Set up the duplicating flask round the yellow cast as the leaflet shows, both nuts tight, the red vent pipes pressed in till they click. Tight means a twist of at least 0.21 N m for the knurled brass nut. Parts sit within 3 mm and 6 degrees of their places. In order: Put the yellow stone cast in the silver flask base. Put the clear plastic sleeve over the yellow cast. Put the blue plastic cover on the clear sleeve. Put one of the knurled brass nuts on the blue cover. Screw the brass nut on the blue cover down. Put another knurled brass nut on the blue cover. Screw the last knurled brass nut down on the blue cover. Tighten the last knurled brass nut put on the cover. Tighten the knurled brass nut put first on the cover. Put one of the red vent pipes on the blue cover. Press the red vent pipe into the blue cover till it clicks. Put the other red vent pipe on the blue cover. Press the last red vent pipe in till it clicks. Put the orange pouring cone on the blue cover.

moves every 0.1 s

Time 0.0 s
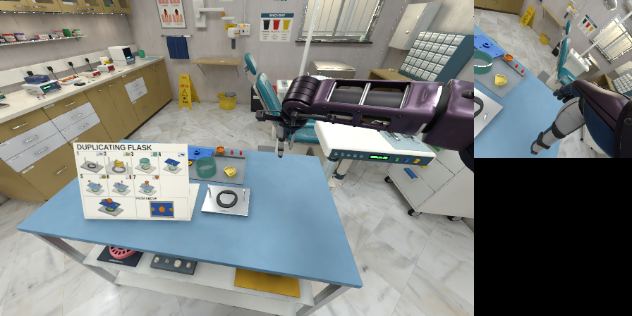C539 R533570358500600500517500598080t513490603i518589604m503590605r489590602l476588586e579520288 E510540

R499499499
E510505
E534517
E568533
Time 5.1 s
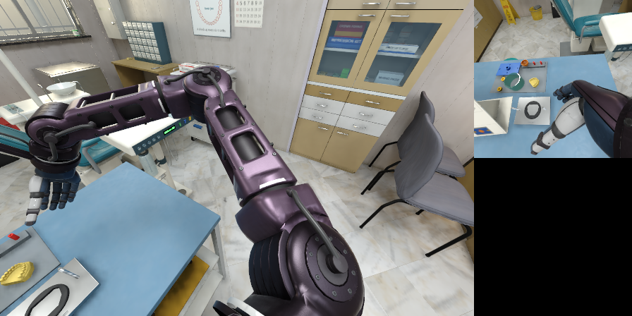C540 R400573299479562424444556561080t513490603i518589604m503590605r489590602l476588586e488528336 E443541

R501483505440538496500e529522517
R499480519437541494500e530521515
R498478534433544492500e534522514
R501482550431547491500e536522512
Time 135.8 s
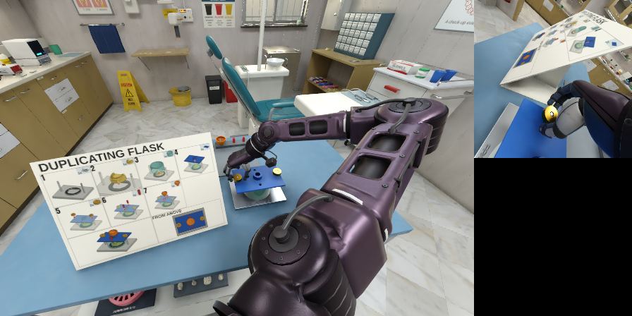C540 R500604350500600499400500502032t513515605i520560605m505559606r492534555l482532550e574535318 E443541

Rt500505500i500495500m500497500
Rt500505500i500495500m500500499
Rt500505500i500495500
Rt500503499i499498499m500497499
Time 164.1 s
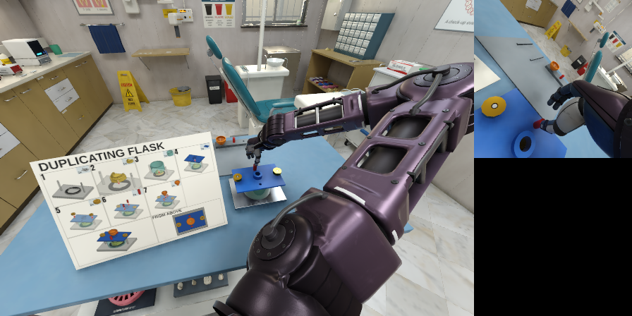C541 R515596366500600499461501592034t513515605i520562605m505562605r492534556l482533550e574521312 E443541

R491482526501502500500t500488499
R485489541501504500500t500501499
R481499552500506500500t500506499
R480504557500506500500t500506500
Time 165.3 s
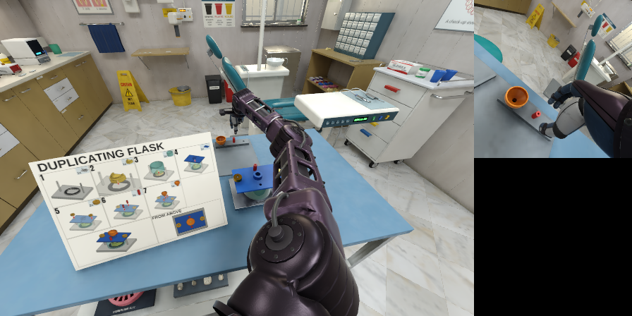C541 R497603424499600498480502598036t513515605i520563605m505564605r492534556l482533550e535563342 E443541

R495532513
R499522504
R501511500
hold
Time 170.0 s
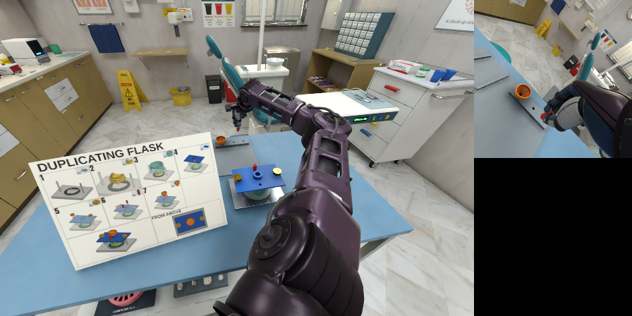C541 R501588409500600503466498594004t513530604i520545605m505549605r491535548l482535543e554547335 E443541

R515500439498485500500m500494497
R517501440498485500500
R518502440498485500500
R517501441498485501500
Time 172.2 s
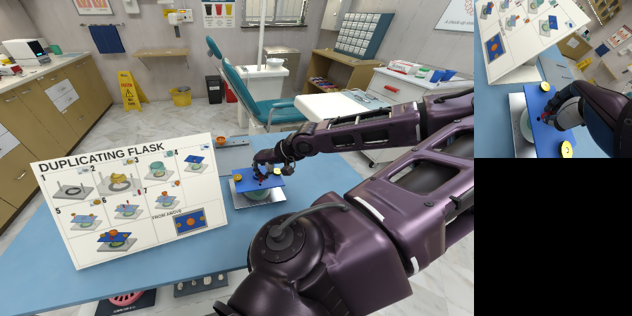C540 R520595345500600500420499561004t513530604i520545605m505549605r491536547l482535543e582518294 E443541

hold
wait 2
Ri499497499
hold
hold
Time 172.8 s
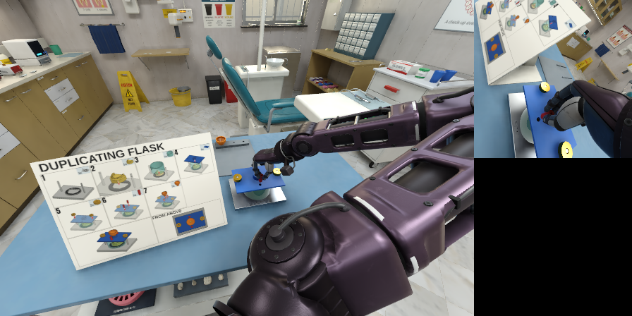C540 R519596345500600500420500561005t513530604i520545605m505549605r491536547l482535543e582518294 E443541

R499502500
R499503500500500499500
R499504500
R499504500
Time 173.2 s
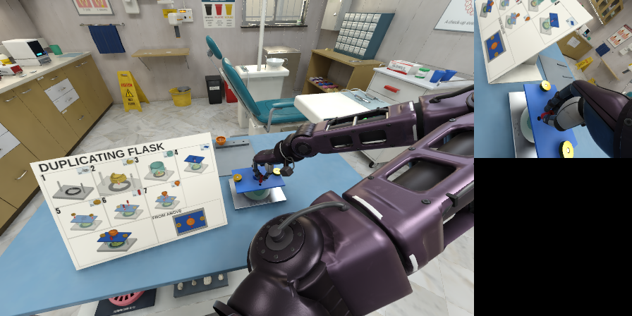C540 R520597345500600500420500561005t513530604i520545605m505549605r491536547l482535543e582518295 E443541

R500505500
R500505500
R499505499
R498505499
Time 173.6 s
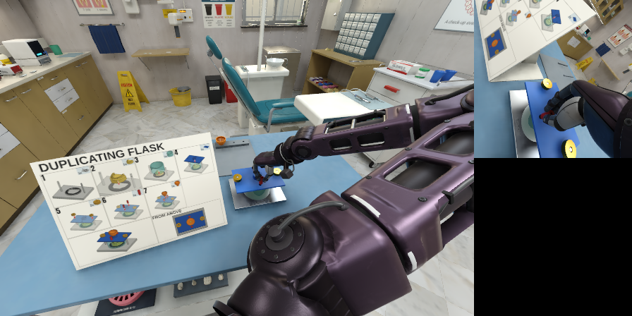C540 R520599345500600500420500561005t513530604i520545605m505549605r491536547l482535543e582519296 E443541

R498505499
R499505500
hold
hold
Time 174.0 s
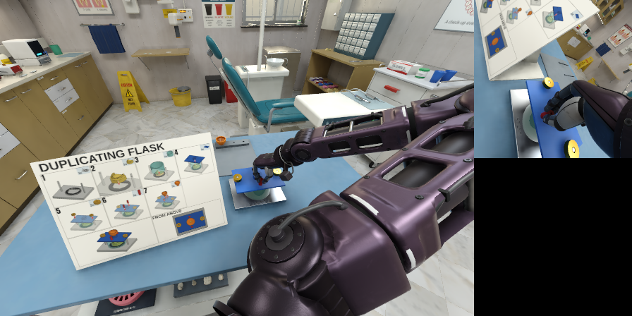C540 R520600345500600500420500561005t513530604i520545605m505549605r491536547l482535543e582519297 E443541

R499501499
hold
hold
hold
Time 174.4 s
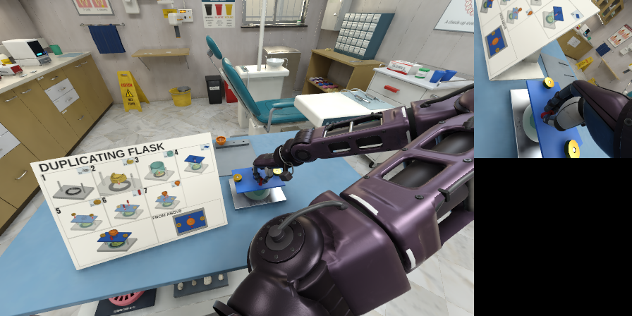C540 R520600345500600500420500560005t513530604i520545605m505549605r491536547l482535543e582520297 E443541

Rt501507497i499498499m499495498
R499500500t500502499i500499499m500498499
Rt500499500i500501500m500501500
Rt500497500i500503500m501503500
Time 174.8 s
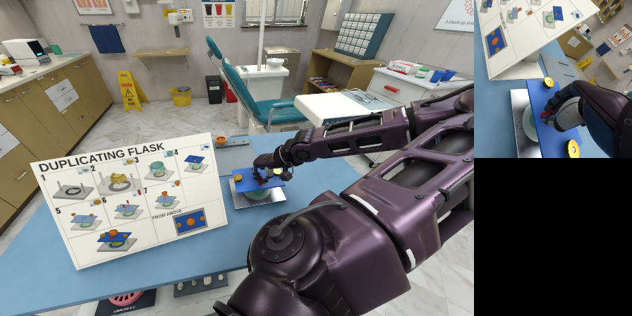C540 R520600345500600500420500561007t514529604i521546605m505550605r491536547l482535543e582519297 E443541

R499499499t500495500i500505500m500505500
hold
Rt500498500
Ri500502500m500499500
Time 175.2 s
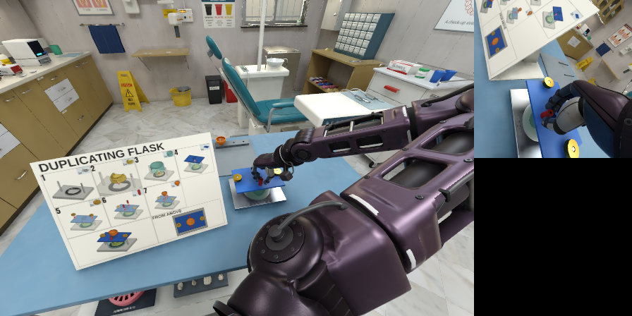C540 R520600345500600500420500561015t513525604i521551605m505555605r491536547l482535543e582519297 E443541

Ri500503500m500499500r500500501l500500502
R498498500t499500500r500498505l501498504e501502499
R498495500r500499504l500499503e501501498
R496491501r500497504l500498504
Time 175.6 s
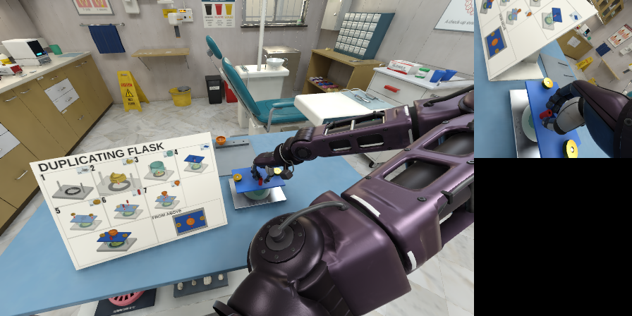C540 R520599345500600500420500561016t513525604i521554605m505554605r492535551l482534546e582519296 E443541

R494489503i499500500r500499504l500499503
R491494506l501499503
R490500507r500501503
R492505505
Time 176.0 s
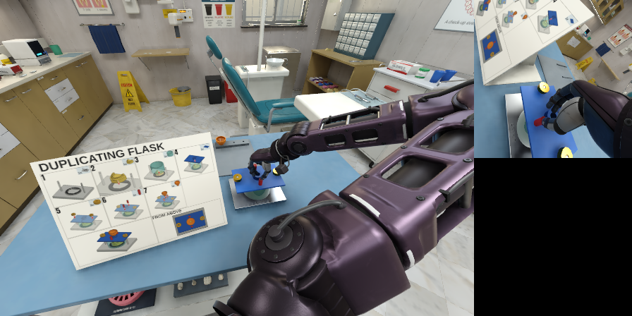C540 R518597347501600500420500561016t513525604i520554605m505554605r492534555l482533549e581519298 E443541

R495506502l500500501
R498507500
R499510499
R500512500
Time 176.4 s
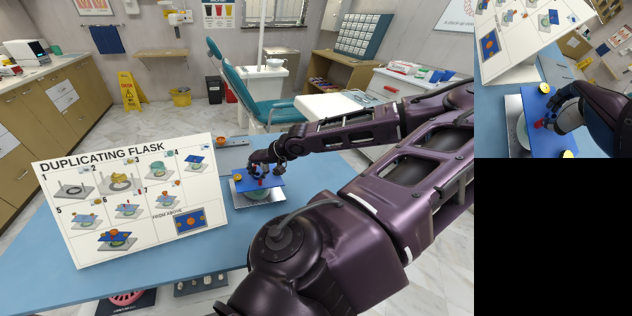C540 R516598348500600501420500561016t512525604i520554605m505554605r492534556l482533550e580520301 E443541

R500513501t500500501
R500514502
hold
Rt502499502
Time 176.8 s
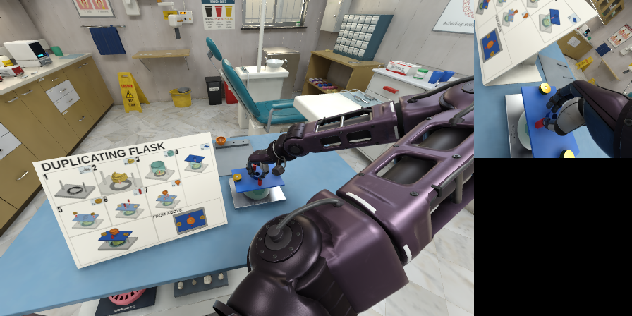C540 R516598349501600500420501561015t511525603i520554605m505554605r492534556l482533550e580520303 E443541

hold
hold
R500509502t503499502
R500504502
R500499502
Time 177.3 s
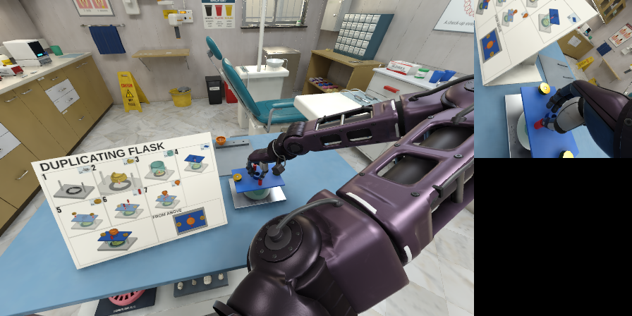C540 R516598348501600500420501560016t512525605i520554605m505554605r492534556l482533550e580519301 E443541

R501496501t503499501
R500495499
R499496498t500501499
Rt499501499
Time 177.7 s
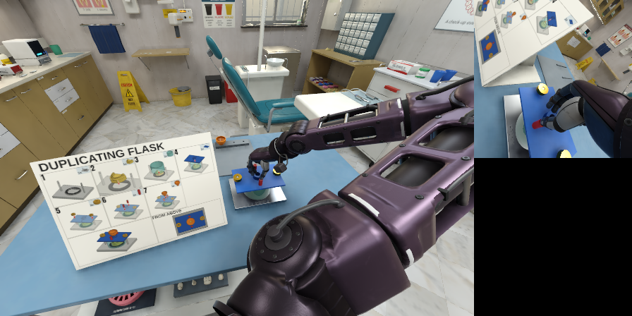C540 R517596348501600500420500561017t514524606i520554605m505554605r492534556l482533550e580518299 E443541

Rt498501499
hold
R496496506500501500500t499488500i500511500m500512500
R491489516500503500500t500476500i500523500m500523500
R483488531500505500500t500472500i500528500m500527500
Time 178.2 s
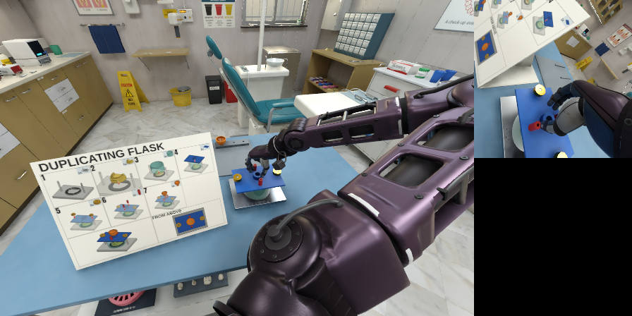C540 R516595349500600500421500561027t512520605i520559605m505560605r492534556l482533550e580519301 E443541

R477495543500507500500m500519500
R474502551500509500500
R473504553500510500500i500502500
R472504554501510500500
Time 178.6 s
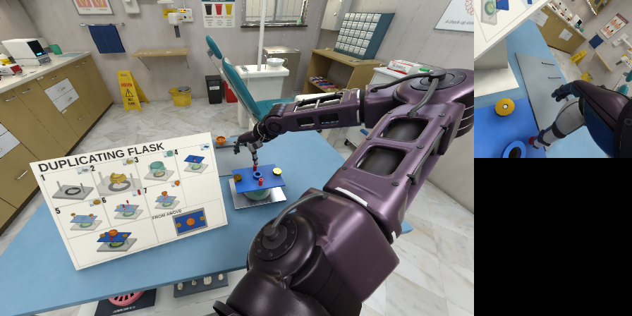C540 R507594369500600499429501570075t512495605i520583605m505583605r492534556l482533550e572525315 E443541

R472503554501510500500
R473503553501510500500
R473503554501510500500
R473504555502510500500
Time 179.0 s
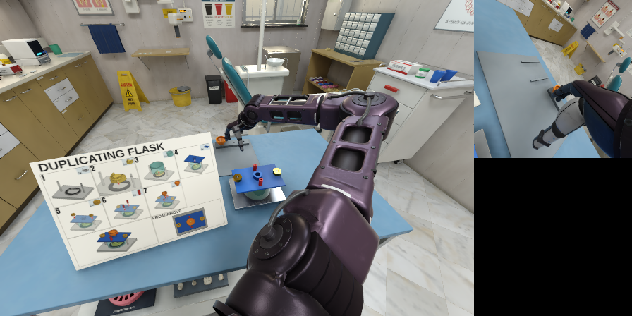C540 R496595390500600499438501579075t512495605i520583606m505583605r492534556l482533550e561539330 E443541

R473504554502510499500
R473504554501510499500
R474505553501510500500
R475512547501509500500
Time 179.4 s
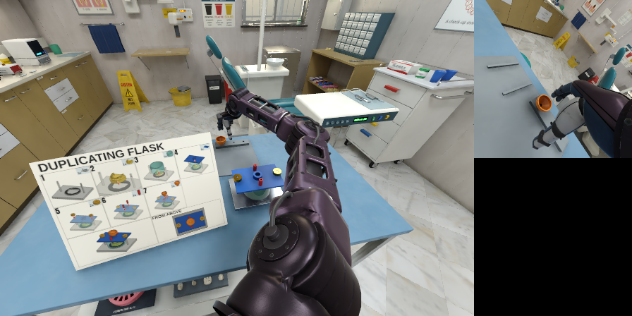C541 R486597412500600499449501586075t512495605i520583606m505583605r492534556l482533550e540561341 E443541

R479523539502507499500
R485530527502505499500
R493530514502503499500
R498522504
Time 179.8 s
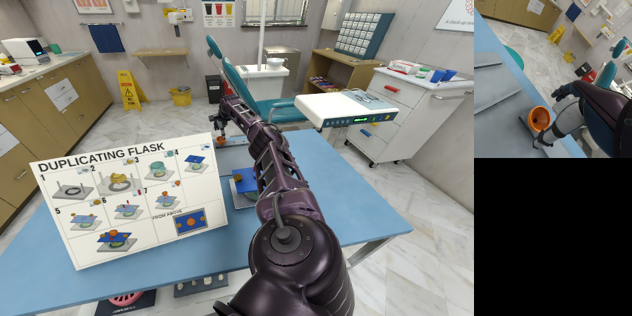C541 R480606423500600499456501590075t512495605i520583606m505583605r492534556l482533550e520566343 E443541

hold
R501502499
hold
hold
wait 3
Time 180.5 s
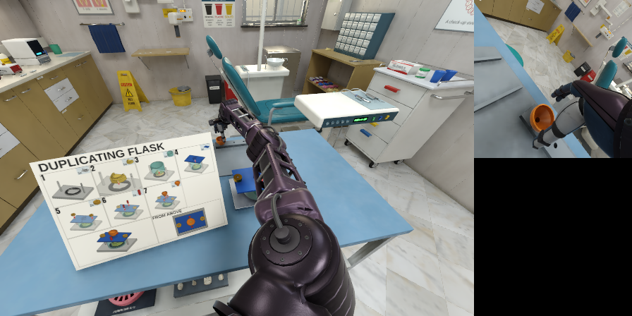C540 R480610424500600500456500590075t512495605i520583606m505583605r492534556l482533550e520567343 E443541

R501498497
R501497497
hold
hold
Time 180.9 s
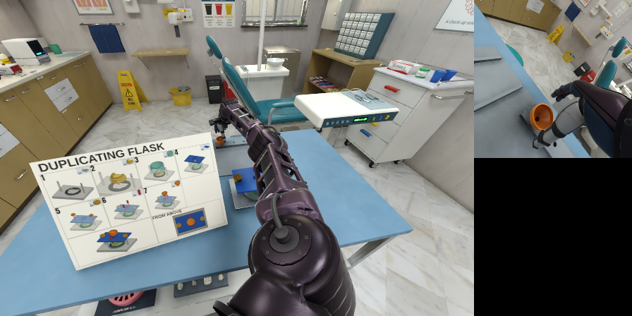C540 R480610424501600500456500590075t512495605i520583606m505583605r492534556l482533550e521567343 E443541

hold
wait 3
R500505500t500504500i500496500m500495500
R499510501
R499509500i500496500
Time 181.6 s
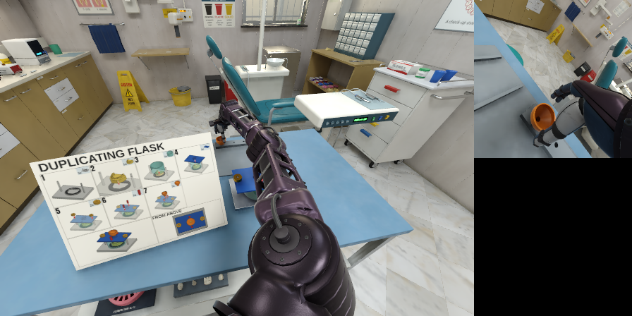C540 R480611424500600500456500590071t513497605i520581606m505581605r492534556l482533550e519568343 E443541

Rt500503500i500497500m500495500
Rt500503500i500496500m500495500
R500500498t500503500m500495500
R500504499t500503500i500497500m500495500
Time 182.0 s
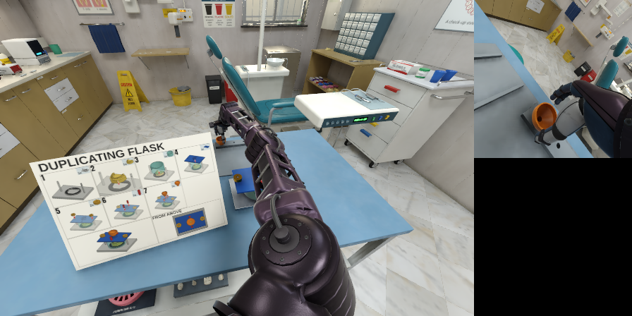C540 R480613424500600500456500590060t513502605i520576606m505574605r492534556l482533550e519568343 E443541

R500508499t500503500i500496500m500495500
Rm500495500
R501502498t500502500i500496500m500495500
Rt500503500i500496500m500495500
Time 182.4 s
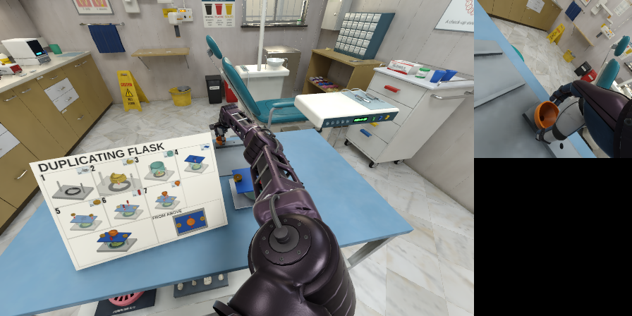C541 R480615424500600500456500590053t513504605i520572606m505568605r492534556l482533550e518569343 E443541

Ri500496500m500495500
Rt500503500i500496500m500495500
Rt500498500i500495500m500499500
Ri500495500
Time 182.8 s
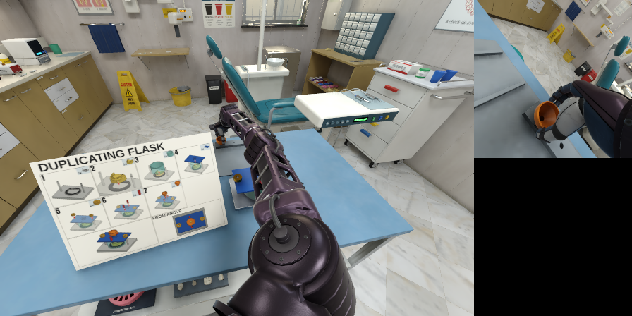C541 R480615424500600500456500590047t513506605i519566606m505565606r492534556l482533550e518569343 E443541

Ri500495500
Ri500499500m500499500
Rt500504500i500498499m500496499r500500499l500500499
Rt500510500i500495499m500494499r500500497l501500498
